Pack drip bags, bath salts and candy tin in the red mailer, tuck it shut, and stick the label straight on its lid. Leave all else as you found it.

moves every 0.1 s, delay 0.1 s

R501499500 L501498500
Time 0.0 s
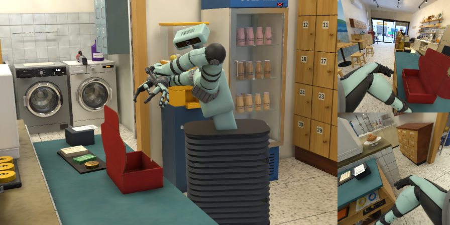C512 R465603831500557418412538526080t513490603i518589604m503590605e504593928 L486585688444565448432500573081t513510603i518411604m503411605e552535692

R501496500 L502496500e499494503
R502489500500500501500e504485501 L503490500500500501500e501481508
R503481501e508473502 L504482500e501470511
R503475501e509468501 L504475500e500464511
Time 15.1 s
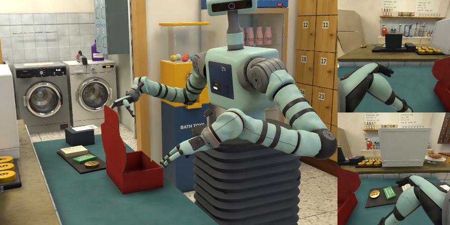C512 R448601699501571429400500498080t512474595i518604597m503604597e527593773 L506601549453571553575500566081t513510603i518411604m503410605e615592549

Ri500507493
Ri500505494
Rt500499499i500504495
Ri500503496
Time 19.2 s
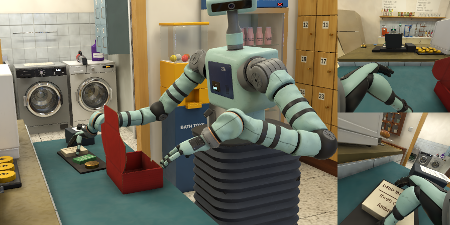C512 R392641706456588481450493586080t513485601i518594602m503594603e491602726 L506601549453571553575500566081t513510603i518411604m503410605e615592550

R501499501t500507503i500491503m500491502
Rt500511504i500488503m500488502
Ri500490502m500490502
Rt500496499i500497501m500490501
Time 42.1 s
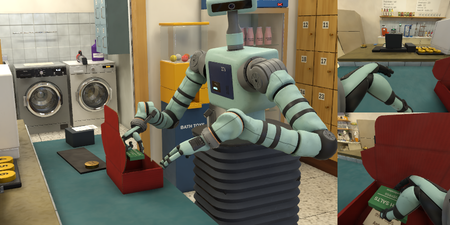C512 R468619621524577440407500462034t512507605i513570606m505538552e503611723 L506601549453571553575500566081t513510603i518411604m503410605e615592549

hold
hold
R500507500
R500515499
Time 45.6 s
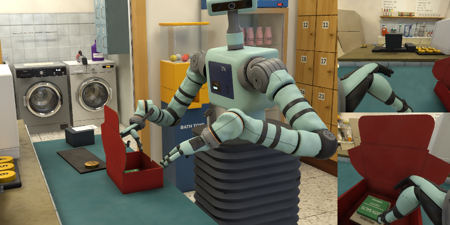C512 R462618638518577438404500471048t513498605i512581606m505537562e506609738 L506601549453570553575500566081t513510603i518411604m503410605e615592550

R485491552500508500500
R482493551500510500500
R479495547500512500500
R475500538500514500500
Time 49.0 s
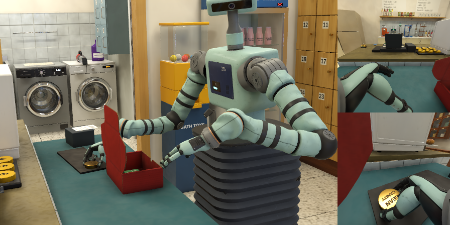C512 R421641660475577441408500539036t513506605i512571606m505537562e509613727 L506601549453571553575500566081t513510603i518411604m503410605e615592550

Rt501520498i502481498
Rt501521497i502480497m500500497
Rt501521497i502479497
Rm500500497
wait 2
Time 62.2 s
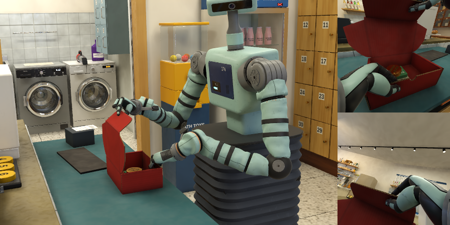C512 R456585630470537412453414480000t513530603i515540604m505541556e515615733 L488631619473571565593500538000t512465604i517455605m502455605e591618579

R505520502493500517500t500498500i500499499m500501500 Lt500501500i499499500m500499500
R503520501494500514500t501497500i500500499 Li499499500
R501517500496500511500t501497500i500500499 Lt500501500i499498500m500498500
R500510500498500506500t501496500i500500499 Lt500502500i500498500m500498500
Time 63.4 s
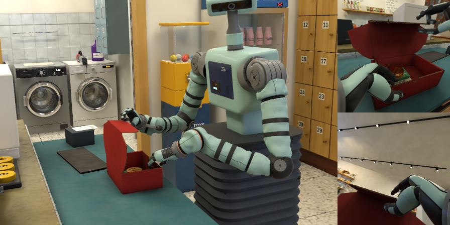C512 R461592639466525410467407486014t512521604i513558605m505537563e523614743 L490626615473571565593500538024t512479605i517442605m503442606e592617574

R500493528505500485500m500499500 L503481482
R496494526505499484500m500500499 L500480477
R493494524505499483500m500501498 L498479473
R492494524505499483500 L497477471
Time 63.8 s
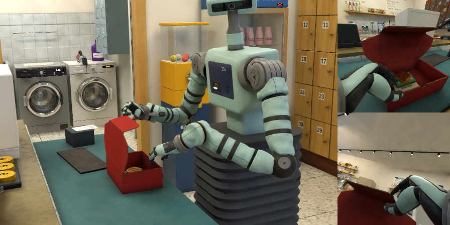C512 R460591651475540412446419478014t512521604i513558606m505536564e521607755 L491619606473571565593500538024t512479605i517442605m503442606e591612564

R492493524505499483500 L497476470
R492493523505500484500 L498476470
R491494522505500484500 L498476470
R489496519505499483500 L496477470500500501500
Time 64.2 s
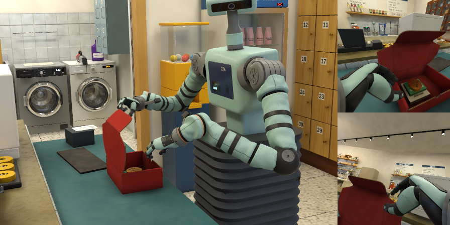C512 R456589661487553416427437472014t512521604i513558606m505537563e515594767 L489608593474571565593500538024t512479605i517442605m503442606e590603553

R486497515505499483500 L493478470
R483499510506499483500 L488478472501500501500e489484485
R479501505506499483500 L482480475502500501500e484488489
R475502500505500484500 L475483479503500501500e477491493
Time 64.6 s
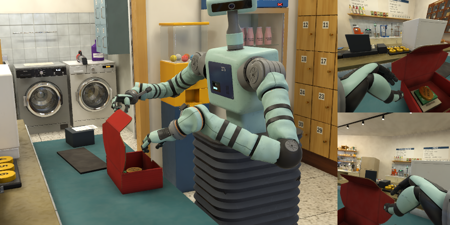C512 R450589666504561421414461466014t512521604i513558606m505537563e503575773 L485599580473570566593500537024t512479605i517442605m503442606e586596545

R472503495505500484500e468476488 L471487483503500501500
R471504492506500483500e468484481 L472490489503499502500
R471505491506500484500 L475492492503499502500
R476503492505499487500 L481494495502500501500
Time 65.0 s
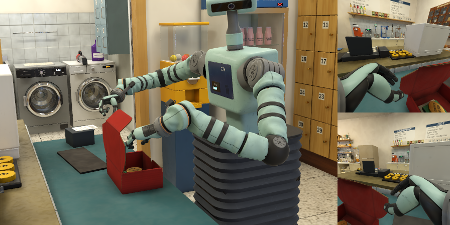C512 R437592664520564426408487463014t512521604i513558606m505537563e489568765 L473594573472566570593500538024t512479605i517442605m503442606e575594544

R483502494503499490500 L488496497502500501500
R492500497502500495500 L495497499
hold
hold
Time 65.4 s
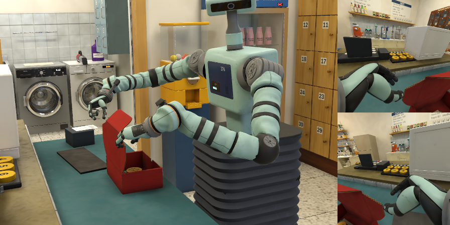C512 R431593661529564429408500462014t512521604i513558606m505537563e485567760 L468593572471564571593500537024t512479605i517442605m503442606e571593545

hold
R504504494 L498505507
R507511487500501500500 L496511513
R509514484 L495514517500501500500
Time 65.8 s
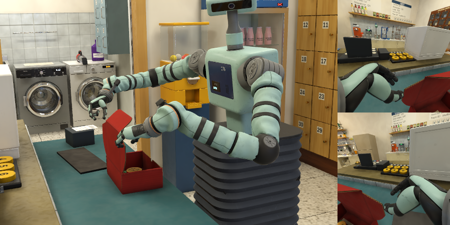C512 R432595659529565429407500462014t512521604i513558606m505537563e484569759 L467595574471564571593500537024t512479605i517442605m503442606e571595546

R511515483500501500500 L494515519
R510513485 L495513517
R509511488500501500500 L496511514
R506506493 L498506508
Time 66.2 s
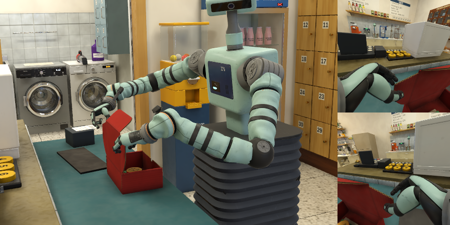C512 R436601653528564429407500463014t512521604i513558606m505537563e484574756 L464601581472564571593500536024t512479605i517442605m503442606e568599551

L500501503
hold
R501498499t500502501i499497500 L501498500500501500500t500496500i500503500m500504500
Rt501504501i500494500 Lt500494500i500505500m500506500
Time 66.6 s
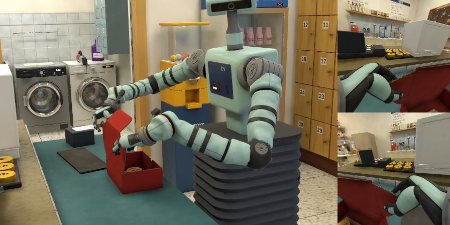C512 R437603652528564429407500464014t512521604i513558606m505537562e484575755 L463603583472564571593500536024t512479605i517442605m503442606e568599551

Rt500504500i500494500 L501499500m500506500
Rt500506500i500494500 Lt500495500i500505500m500506500
Rt500506500i501494500 Lt500495500i500505500m500506500
Rt500505500i501494500 Li500505500m500506500
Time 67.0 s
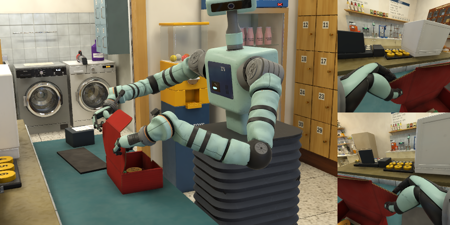C512 R437603651528564429407500464005t513526605i513551606m505537562e484575755 L463603583473564572593500536011t512473605i517448605m503450606e568599551

Rt500506500i501493500 Lt500495500i500505500m500506500
Rt500506499i501494499 Lt500495500i500505500m500506499
Rt500506500 Lt500495500i500506500
Rt500502499 Lt501496499i500503499m500503499
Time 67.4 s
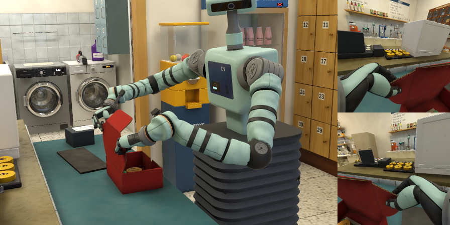C512 R437603651528564429407500464000t513532605i514545606m505537563e484575755 L463603582473564572593500536001t512468605i517454606m503455606e568599551

Rt501508497i501491497m500500499 Lt501489495i500506496m501505497
Rt502515493i503483493m500500497 Lt502482492i499511494m501507496
Rt502520491i504479490 Lt502480491i499511494m501508496
Rm500500497 Lt502480491m500508496
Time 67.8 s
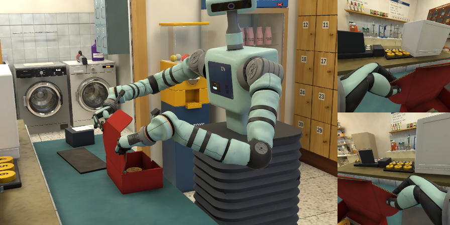C512 R437603651528564429407500464000t513533604i514543605m505537561e484575755 L463603583473564572593500536000t513467604i517456605m504456606e568599551

Rm500500497
hold
Rm500500497
R502498501500501500500 L502498500500499500500
R505499501499505500500 L504499501500495500500
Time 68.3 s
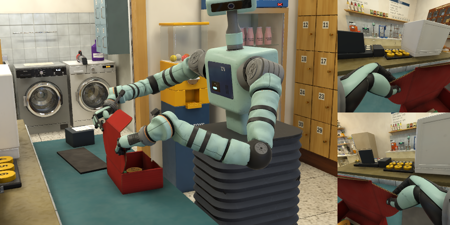C512 R437603651527564429406500465000t513533604i514543605m505537556e484575755 L463603583472564571593500536000t512466604i516456605m502456606e568599551

R508499502498509500500m500500498 L507499502501490500500
R511499502498513500500 L510499505502486501500e512517514
R513500501498516499500 L511499507502484502500e513521521
R514500500497517499500m500501498 L511499507503483502500e511522526
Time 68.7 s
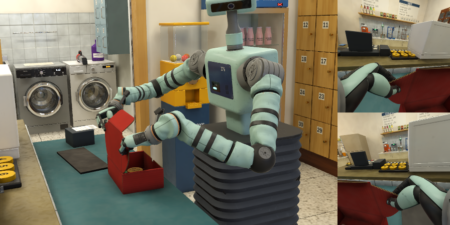C512 R440603652514562423402500483000t512534604i514543605m505537554e490583757 L466603584458562566584501554000t511466604i516456605m502455606e573606557

R513500498496518500500 L509500509503483502500e509522530
R513500496496518501500 L508500511503483502500m502511495
R513500495496517501500 L507500512503482502500
R513500493496517500500t506516493 L505500514503482503500
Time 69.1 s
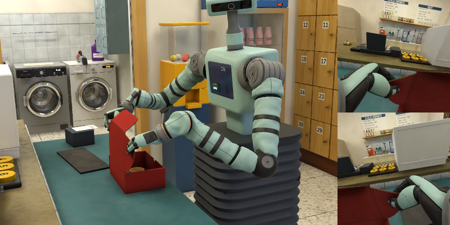C512 R444603652492558419400499510000t510536603i514545606m505538553e500598751 L470603586440558554567501574000t510465603i516456605m503454607e577615571

R513500491497518500500 L504500515503483503500t506483493m501512494
R513500489497518501500t505515493 L503500516502483502500t505483493i501513494m500510495e499512538
R512501488497517501500e520527463 L502500515502483502500e497507529
R512501488497517501500e520523463 L502499514502483503500t501480491m500507497e497505526
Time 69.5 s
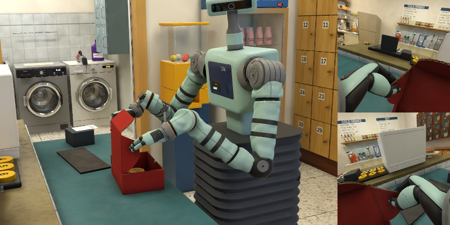C512 R448603651469554422407500536000t510538602i513546606m505538553e510611738 L471603591425555537545500589000t513466604i518454605m503456606e577620587

R511501487497517502500 L501499515502483504500e496504524
R512502487496517502500 L501500517502483504500e496502522
R513503487496516502500 L502502518502484505500t499481492e496502521
R515505489496515503500 L505504519501486505500e501502523
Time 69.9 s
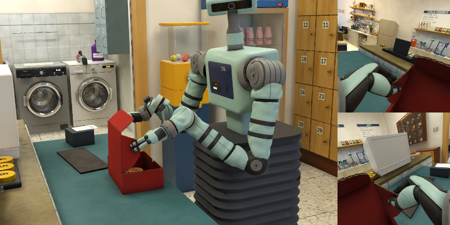C512 R452603647448549430420500560000t512536603i513547606m505538553e520619723 L472604595414549516518500598000t514466604i519454605m503456606e576622597

R518508491496514504500 L508507518501488505500e507502524
R520512496496509504500 L512511516501492506500e515502514
R520516501496503503500t501517492 L516515513501497506500t498481491
R518519503496499503500 L516519510501500506500
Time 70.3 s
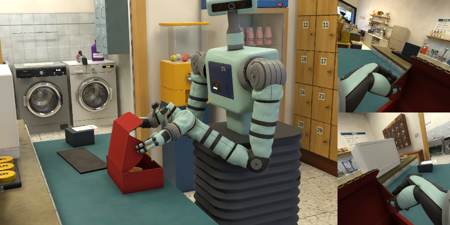C512 R459608647435541437430499572000t513535603i513547606m505538553e530621720 L477608600409541503504501600000t513466604i519453606m503455607e582623604

R516522503496498503500e518500518 L514521509501502506500
R514524503496498503500e522500515 L512523507501502505500
R512525503496498504500e523500512 L511524505501502505500
R508523503496498503500t500518492e521500509 L508523503501502504500e517499496
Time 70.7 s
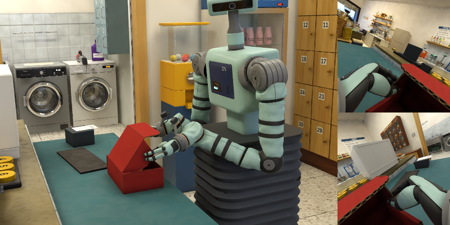C512 R464617650432532434430499572000t512535603i513546606m505538553e539622727 L483617602405532503503500600000t511466604i520454605m503454607e592622600

R505520502497499502500e517500505 L505520502501502503500
R503513500e510500502 L503512501
R502506499 L501506500
hold
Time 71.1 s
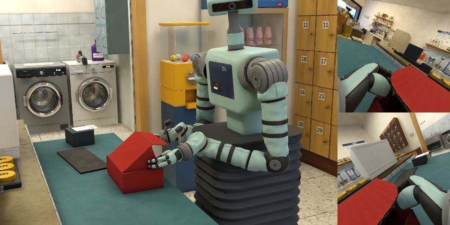C512 R466622651431528433430499572000t512534604i514545606m505538553e544622728 L484622602404528503504500600000t511467604i520455605m503455607e595622600

hold
Rt500517493i504481492 Lt501484494i497511496m501506497
Rt499514495i503484494 Lt500495498i499504499m500502499
Rt499511496i503487495 Lt500501500i501500500m500499500
Rt499510497i502489496 Lt500501500i501499500
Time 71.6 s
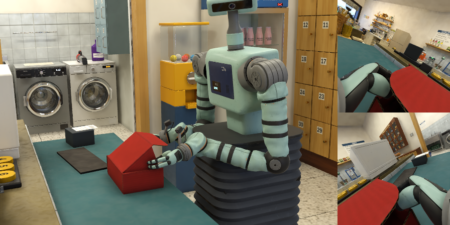C512 R466622651431529433430499572000t511533604i514545606m505538553e544622728 L484622602404528504504500600002t511469604i519454606m503454607e596622600

R500501498500498499500t499509497i501490497 Lt500501500i501498500m500498500
Rt499508497i499491497 Lt500501500i500498500m500497500
Ri501492497 Lt500505499i500494499m500493499
Rt500507498i501492497m500500501 Lt501510500i500489499m500489499
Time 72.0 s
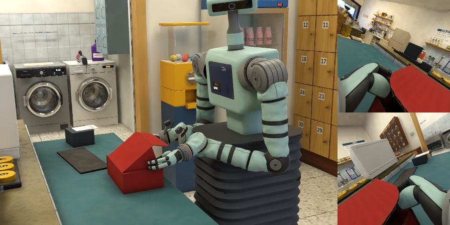C512 R466622651432528433430500571000t511533604i514546606m505538553e544622728 L484623602404529505505500600008t511471604i520451605m503450607e596622600

Lt501508500i498491500m500492499
Rt500506498 Lt501504500i498496500
Ri501493498m500499501
Li499501500
Rm500500501 Lt501500500m500501499
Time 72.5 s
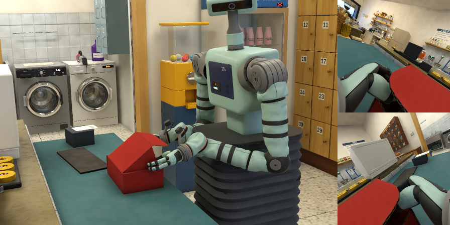C512 R466622651432529433430500571000t511533604i514546606m505537554e544622728 L484623602405529505505500600022t512478604i518444605m503443605e596622600

Rm500500501 Lm500501500
L502498500
L510497502
L519496503t500503500i500496500m500496500
L523493501500503498500t500509500i500491500m500491499
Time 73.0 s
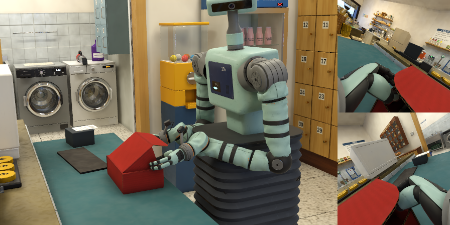C512 R466622651432529433430500571000t511532604i514546606m505537555e544622728 L489622603405529505505500600023t513479604i518443605m503443606e600621600

L522489497501506496500t500514500i500486500m500486499e525494492
L514486490502510494500t500513500i500487500m500487500e519494487
L505485484503513491500e507495475
L500484482503515490500e498495464
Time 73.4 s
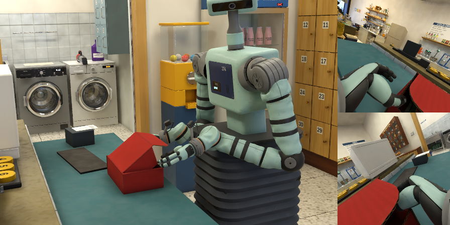C512 R466622651432529433430500571000t511532604i514546606m505537555e544621728 L495617600410538520519495598052t512493604i518428605m503428605e607619594

L498483482503516491500e493493458
L497485484503516490500e488491456
R501500499 L494487487503515490500e482488456
L490490490503515490500
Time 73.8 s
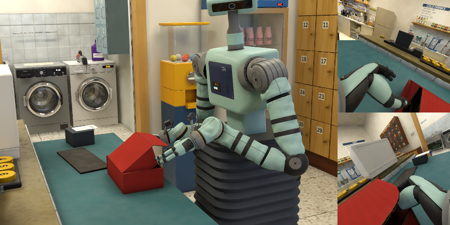C512 R466622651432529433430500571000t511533604i514546606m505537555e544621728 L494611594423549542540487590055t513494604i518427605m503427605e603615575

L487493492503516490500
L484497495503516490500
L481499498503516489500
L478500499503515489500
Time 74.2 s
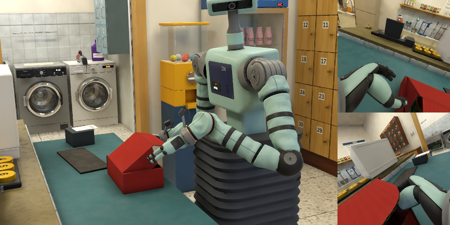C512 R466622651432529433430500571000t511533604i514546606m505537555e544621728 L488611592444557560558475578055t513494604i518427605m503427605e590607558

L476502500503515490500
L476503501503516490500
L476502501503516489500
L476502501503515489500
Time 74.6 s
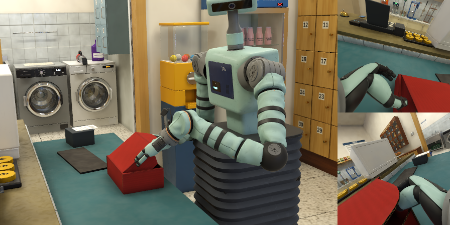C512 R466622651432529433430500571000t511533604i514546606m505537555e544621728 L478612592469561573569462561055t513494604i518427605m503427605e575598548

L476503501503515490500
L476504502503515490500
L475503504503515490500
L474504510503515490500
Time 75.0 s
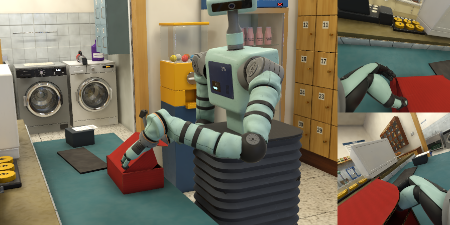C512 R466622651432529433430500571000t511533604i514546606m505537555e544621728 L467614592497560580574448542055t513494604i518427605m503427605e557591548

L473505518503514491500
L476506528502509494500
L481506536500504497500
L484506540
